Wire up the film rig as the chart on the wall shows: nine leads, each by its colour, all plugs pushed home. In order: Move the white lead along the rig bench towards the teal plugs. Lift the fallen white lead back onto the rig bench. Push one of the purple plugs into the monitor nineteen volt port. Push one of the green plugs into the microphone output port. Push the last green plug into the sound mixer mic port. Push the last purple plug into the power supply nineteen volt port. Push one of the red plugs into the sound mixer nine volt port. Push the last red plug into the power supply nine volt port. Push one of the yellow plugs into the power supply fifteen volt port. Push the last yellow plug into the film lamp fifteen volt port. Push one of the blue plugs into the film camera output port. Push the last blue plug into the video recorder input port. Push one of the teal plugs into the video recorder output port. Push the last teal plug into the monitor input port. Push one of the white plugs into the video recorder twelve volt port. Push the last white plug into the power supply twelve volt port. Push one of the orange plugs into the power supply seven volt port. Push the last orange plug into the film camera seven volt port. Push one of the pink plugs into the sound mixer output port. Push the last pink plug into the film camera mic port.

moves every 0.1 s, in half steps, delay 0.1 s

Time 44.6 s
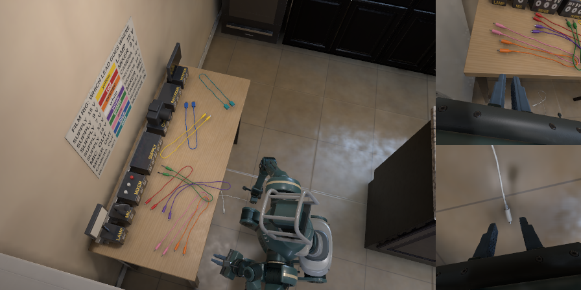C563 R578999440500600500524500597040e587963456 L504888308429562534543500590011e551881220

R504534499e499528466
R503522499e497518478
Re499506491
hold
hold
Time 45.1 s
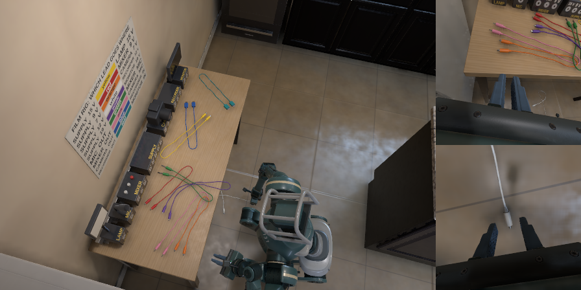C563 R579999440500600500524500597040e587969449 L504888308429562534543500590011e551881220

R500510500498502499490
R499520502
R500526500500500500500
R500526500
R500524500501500498500
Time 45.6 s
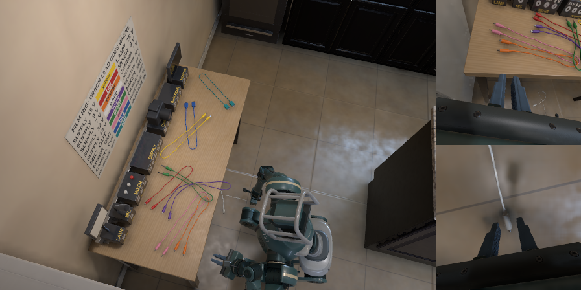C563 R579999440500600500525500597030e585971445 L504888308429562534543500590011e551881220

R495520503
R493512502502500501500
hold
hold
hold
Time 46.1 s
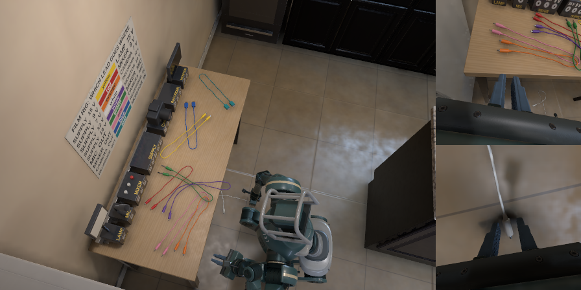C563 R578999440500600500525500597030e581975438 L504888308429562534543500590011e551881220

hold
R502500501500500500470
hold
R500500500
hold
hold
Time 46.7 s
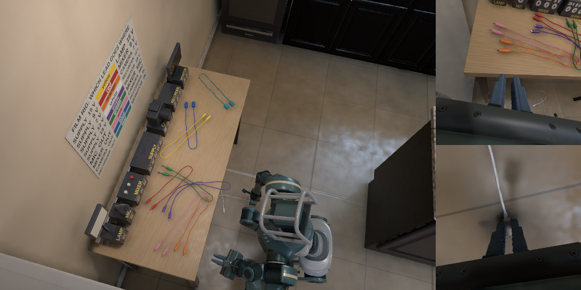C563 R579999441500600500525500597012e581975438 L504888308429562534543500590011e551881220

hold
R504492499
R504478499498500499500
R502458501
R498442499
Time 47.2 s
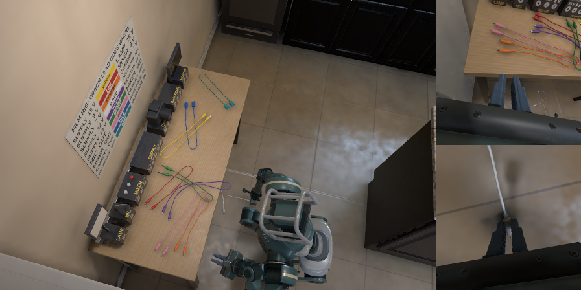C563 R579999441500600500525500597011e583973442 L504888308429562534543500590011e551881220

R497432501
R500428500
R498430499
R501438498500500500500
R503458497
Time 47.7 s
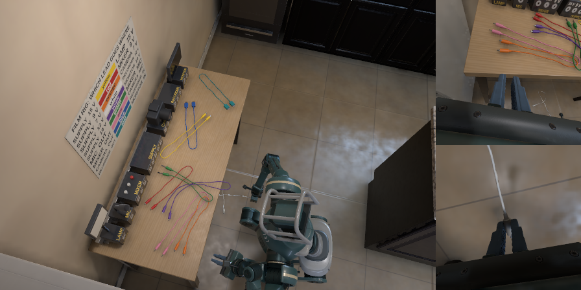C563 R578999441500600500525500597011e592959460 L504888308429562534543500590011e551881220

R503482499
hold
hold
hold
hold
R503500499
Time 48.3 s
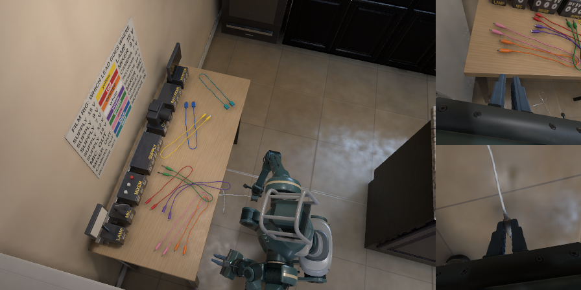C563 R578999441500600500525500597011e593955463 L504888308429562534543500590011e551881220

R503502499
R503502499
hold
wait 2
R500498500 L500498500
R500492500e496490501 L500492500e500490500
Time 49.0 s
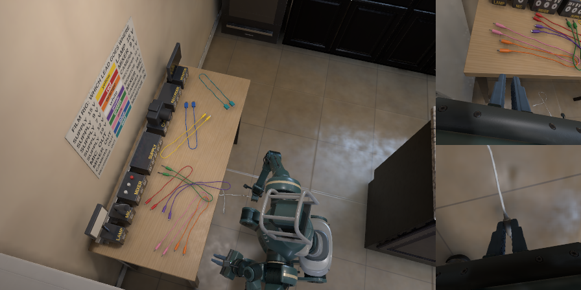C563 R579999440500600500525500597011e594956463 L504888308429562534543500590011e551881220

R500482500e496480501 L500482500e500480500
R500472500e498472499 L500472500e500470500
R500464500e500464500 L500464500e500464500
R500454500e501456503 L500456500e500456500
R500448500e503450505 L500448500e499452502
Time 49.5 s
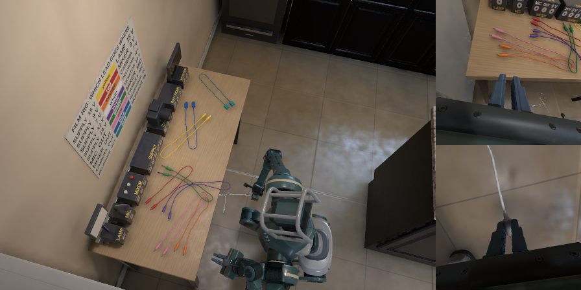C563 R579999440500600500525500597011e593950463 L504882308429562534543500590011e551875220

R500448500e503450505 L500446500e499452502
R500454500e501454503 L500452500e499456502
R500458500e500458500 L500458500e500458500
R500458500e500458500 L500460500e500458500
R500460500e498458499 L500460500e500460500
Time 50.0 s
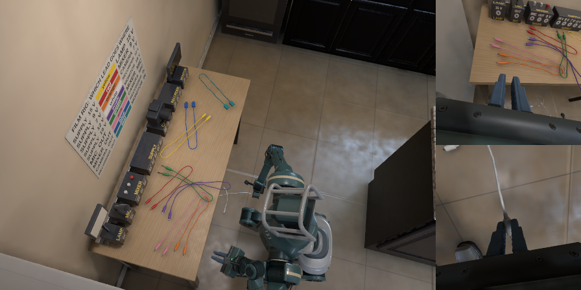C563 R579999440500600500525500597011e594937464 L504868308429562534543500590011e551863221

R500458500e500458500 L500458500e500460500
R500460500e500460500 L500460500e500460500
R500462500e500460500 L500460500e500460500
R500462500e501462498 L500462500e500462500
R500458500e500458500 L500458500e500458500
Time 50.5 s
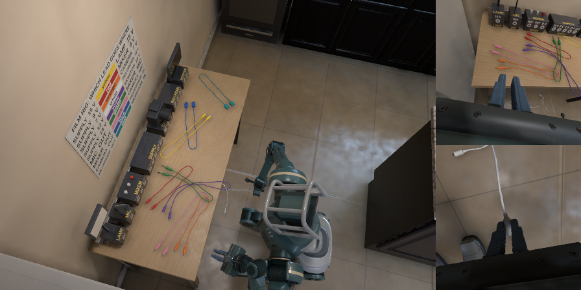C563 R579999440500600500525500597011e593926464 L504857308429562534543500590011e551852221

R502458501e500458500 L500460500e501458498
R500458500e500458500 L500458500e500458500
R500460500e500460500 L500460500e500460500
R500458500e500458500 L500458500e500460500
R499458502e500458500 L500458500e500458500
